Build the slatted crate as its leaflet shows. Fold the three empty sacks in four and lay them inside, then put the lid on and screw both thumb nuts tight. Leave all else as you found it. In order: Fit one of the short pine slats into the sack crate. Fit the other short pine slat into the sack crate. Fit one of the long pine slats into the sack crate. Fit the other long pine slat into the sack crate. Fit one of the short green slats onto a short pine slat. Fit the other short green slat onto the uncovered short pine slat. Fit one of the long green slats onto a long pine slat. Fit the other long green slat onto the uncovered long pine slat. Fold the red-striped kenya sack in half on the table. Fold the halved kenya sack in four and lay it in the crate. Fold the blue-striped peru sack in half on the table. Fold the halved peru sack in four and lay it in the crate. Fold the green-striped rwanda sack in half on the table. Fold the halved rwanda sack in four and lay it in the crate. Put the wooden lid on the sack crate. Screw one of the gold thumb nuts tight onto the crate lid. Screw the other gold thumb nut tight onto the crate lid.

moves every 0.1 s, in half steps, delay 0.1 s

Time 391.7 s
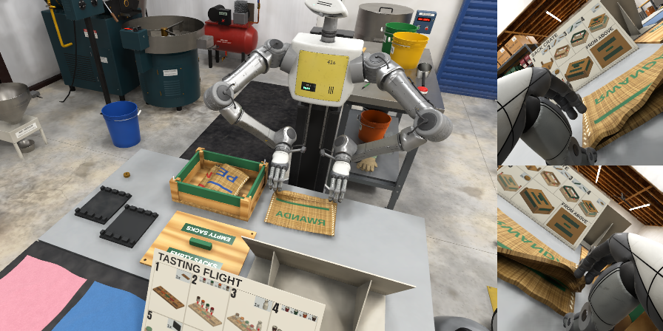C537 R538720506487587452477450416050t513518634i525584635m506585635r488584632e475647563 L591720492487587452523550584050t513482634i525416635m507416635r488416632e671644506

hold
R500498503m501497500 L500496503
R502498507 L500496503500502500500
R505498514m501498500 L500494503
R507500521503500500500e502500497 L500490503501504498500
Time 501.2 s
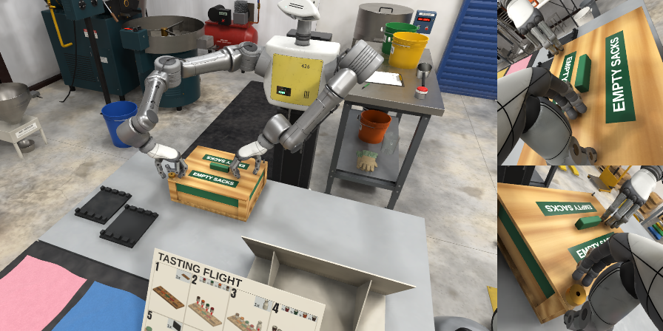C537 R433697495501600499598499520043t514521634i526581636m507581635r489544571e425624570 L504698502499600500599501512050t513482634i525416635m507416635r489416631e591586498

R502498504502430504500
R500498503502428504500
R500498503502428504500e550510448
R502498504502438504500
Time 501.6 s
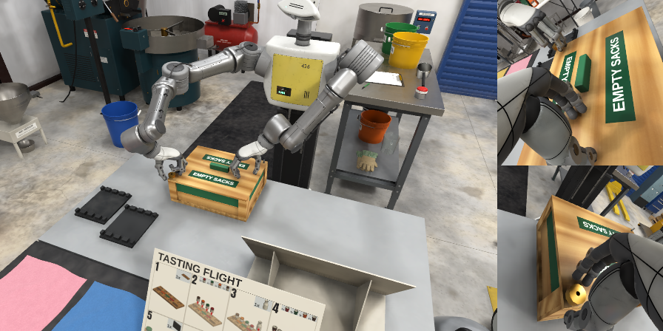C537 R433697495501600499575500566043t514521634i526581636m507581635r489544571e434626558 L504698502499600500599501512050t513482634i525416635m507416635r489416631e591586498

R502498504502452504500
R500500503502470504500
R502498501
hold
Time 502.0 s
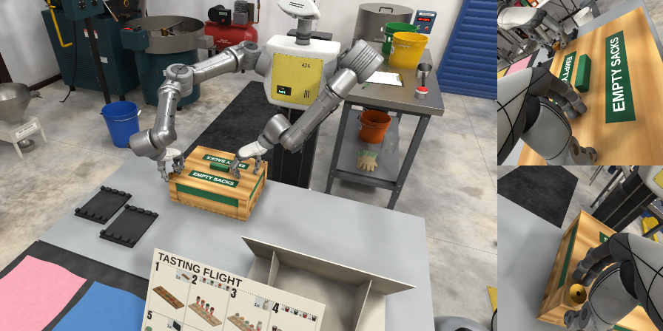C537 R433697495500600500552500585043t514521634i526581636m507581635r489544571e439626553 L505698502499600500599501512050t513482634i525416635m507416635r489416631e591585498

hold
R503498502500500500500
Ri500499500 Lt500500499
R503498502t501503500i500495500m500496500
Rt501505500i500494500m500495500
Ri500494500m500495500
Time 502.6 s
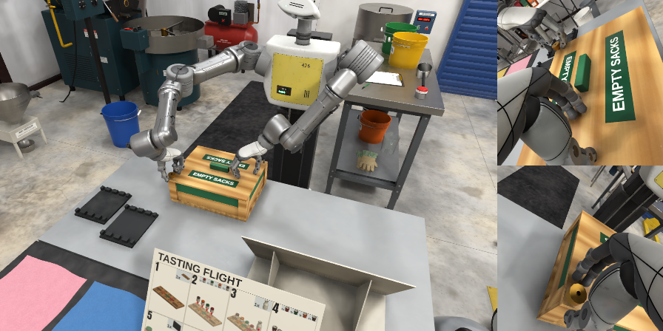C537 R433697495500600500552500585039t514522634i526578636m507579635r489544571e439626553 L505698502499600500599501512050t513482633i525416635m507416635r489416631e591586498

Rt501504500i500494500m500495500 Lt500500501
Rt501503500i500494500m500495500
Rt501503500i500494500m500495500
Rt501503500i500494500m500495500
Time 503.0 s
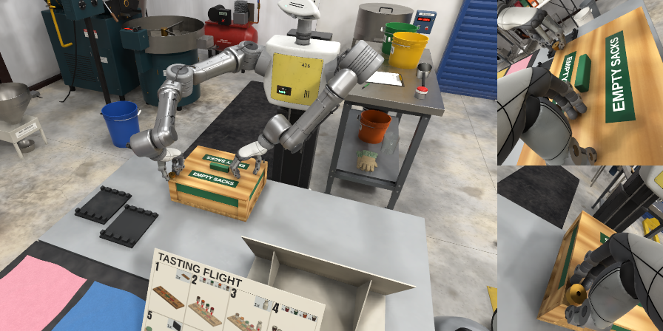C537 R433697495500600500552500585027t515527634i526570636m507572635r489544571e439626553 L505698502499600500599501512050t513482634i525416635m507416635r489416631e591586498

Rt501504500i500498499m500495500
Ri499499499m500495500
Rt501504500m500499500
Rt500504499i499494499m500497499
Rt501511497i499490498m499494497r500500497
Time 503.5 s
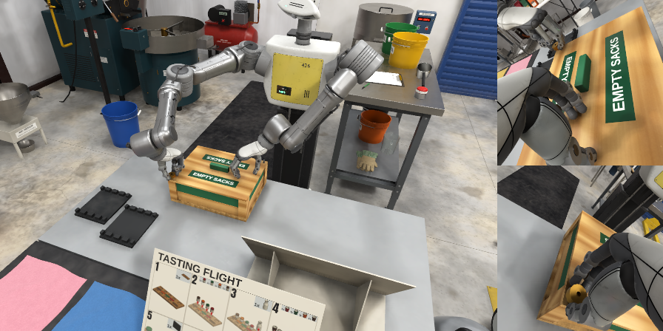C537 R433697495500600500552500585022t515531634i526569636m507568636r489544571e439626553 L505698502499600500599501512050t513482634i525416635m507416635r489416631e591586498

Rt501518494i498487496m499490495
Rt501518494r500500497
Rt501513497i498491498m500493498r500500497
Rt500512497m500494498r500500497
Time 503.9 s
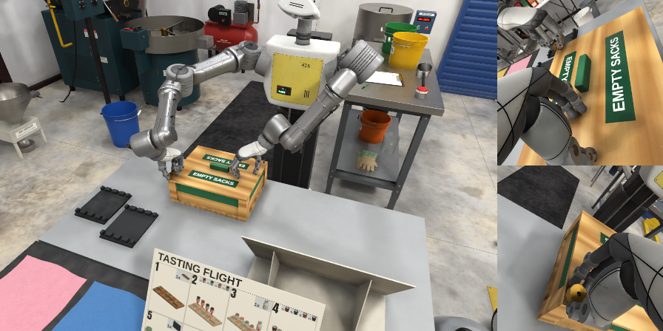C537 R433697495500600500552500585018t516532634i526567635m506567635r489544568e439626553 L504698502499600500599501512050t513482634i525416635m507416635r489416631e591586498

Rt500512497r500500497
Rt500513497r500501497 Lt500501501
Rt500513497r500501497
R502498501500506500500t500513497r500501497
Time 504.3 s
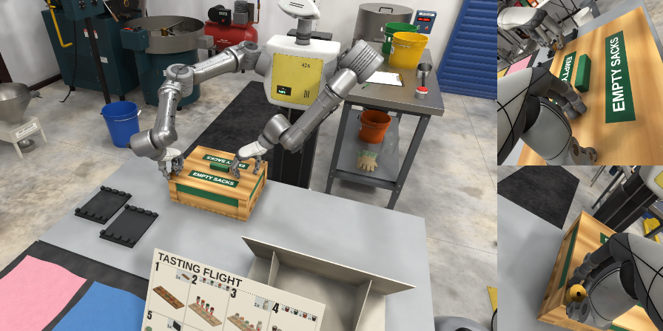C537 R433697495500600500552500585019t515532634i526567636m506567635r489544564e439626553 L504698502499600500599501512050t513482634i525416635m507416635r489416631e591586498

R502498501500518500500t500513496
R502498501500530500500t500513496r500501498 Lt500501500
R502498501500542500500t500515495i498489496m500493497
R503498502500550500500t500516495i498488496m500492497r500501499e483496515
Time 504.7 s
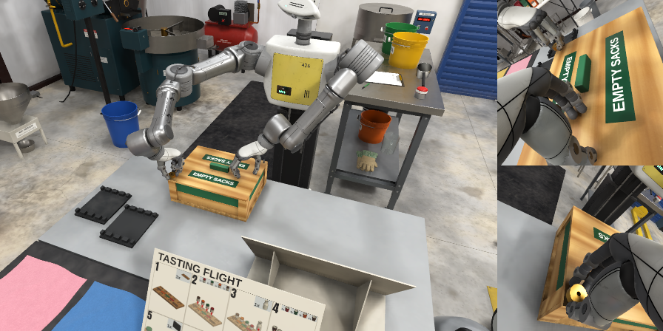C537 R433697495500600500565500576019t516532634i526567636m506567635r489546561e438627554 L504698502499600500599501512050t513482634i525416635m507416635r489416631e591586498

R503498502499552502500t500518494i498487495m500491496
R502496501500552500500t500518494i498488496
R502496501498552499500t500519494 Lt500501500
R500498503498552499500t500518494
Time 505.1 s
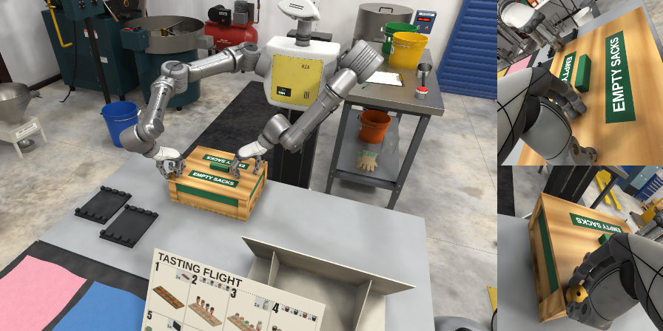C537 R433697495500600501588500547018t516532634i527566636m507567635r489546560e433625559 L504698502499600500599501512050t513482634i525416635m507416635r489416631e591586498

R502496504500552500500t500518494e473490535
R503496502500552500500t500518494
R502498501498552499500t500518494
R502496504498552499500t500518494
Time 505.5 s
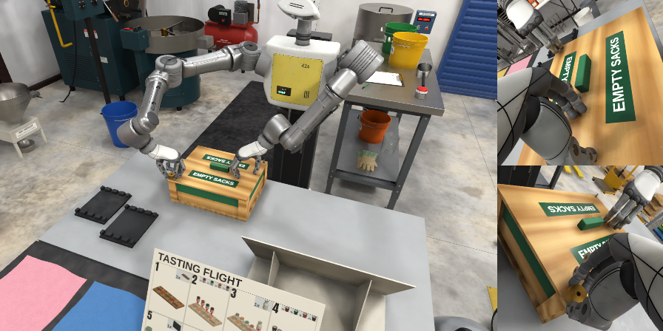C537 R433697495500600500599500512018t516532634i527566636m507566635r489546560e427623568 L504698502499600500599501512051t513482634i525416635m507416635r489416631e591586498

R502496504500552500500t500518494e476484544
R502496501500552500500t500518494
R502496501498554499500t500518494
R502496504497554500500t500518494m500492497e479478540
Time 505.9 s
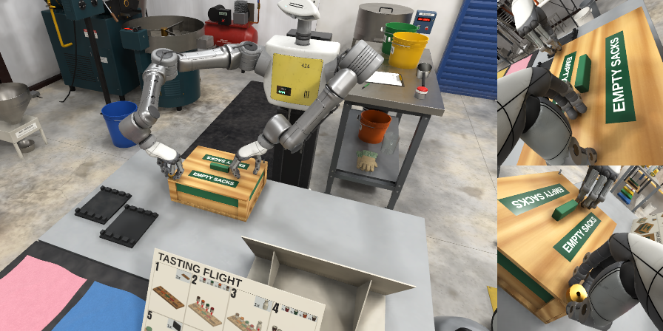C537 R433697495500600501597500475018t516532634i527566636m507566635r489546560e421620578 L504698502499600500599501512051t513483634i525416635m507416635r489416631e591586498

R502496504499552502500t500518494
R503496502500552500500t499518495
R503496502498552499500t499518494 Lt500499500
R502496504500552500500t499518494
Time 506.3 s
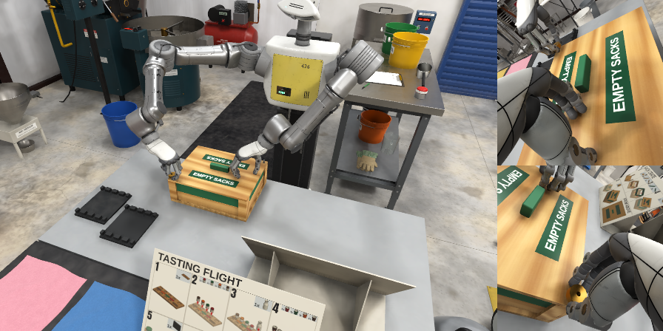C537 R433697495500600500580500440018t516532634i527566636m507567635r489546560e417614587 L504698502499600500599501512051t513483634i525416635m507416635r489416631e591586498

R500498503500552500500t499519494e501460516
R502498501499552502500t499518494
R502496501499552502500t499518494
R503498502499546502500t499518494
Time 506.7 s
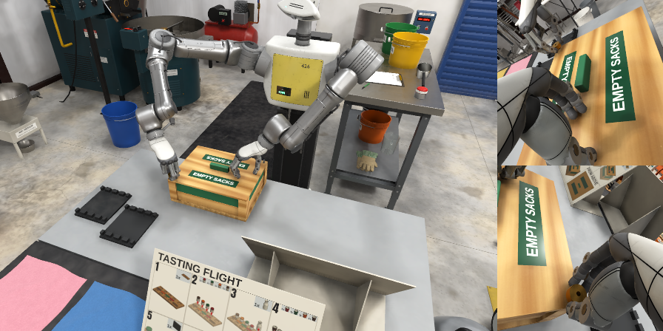C537 R433697495500600500557500417018t516532634i527566636m507567635r489546560e417606592 L505698502499600500599501512050t513482634i525416635m507416635r489416631e591586498

R502498501499538502500t499518494
R503498502500530500500t499518494e520460480
R505498504501528498500t499512497i498491497m500495498e491514511
R503498502500528500500t499514496i498490497m499494498 Lt500501500
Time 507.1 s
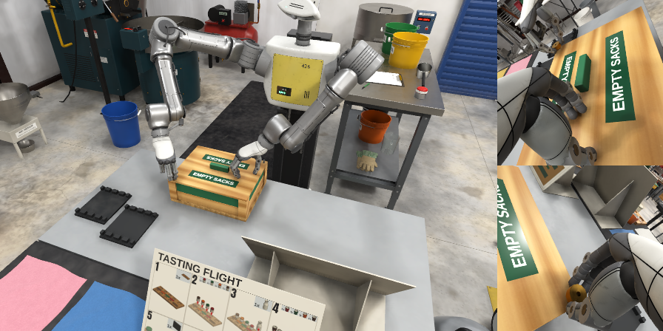C537 R433697495500600500529500404018t516532634i527566636m507567635r489546560e421594589 L505698502499600500599501512050t513482634i525416635m507416635r489416631e591586498

R502496504499526502500t499517495m499492497
Rt499519494i497489496 L503504502499502502500
R503498502498506499500t499519494i497488496
Rt499518494m500491496 L504504501
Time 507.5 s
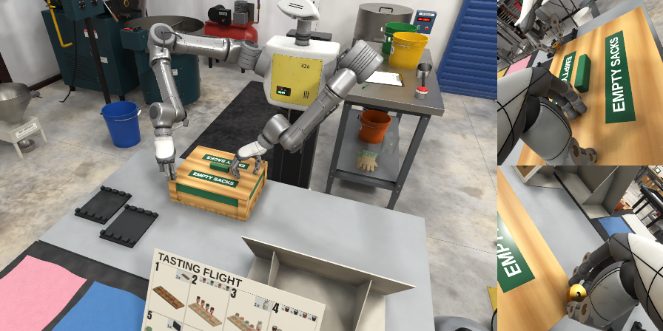C537 R433697495500600500515500401018t516532634i527566636m506567635r489546560e417601595 L504698502499600500599501511051t513483634i525416635m507416635r489416631e591586498

Rt498512497i498491498m500494498
R503496502502502501500t498514496i498490497m500493497
R503496502502512501500t499516495i498489496
R504498501500526500500t499518495i497488496m500492497 Lt500499501
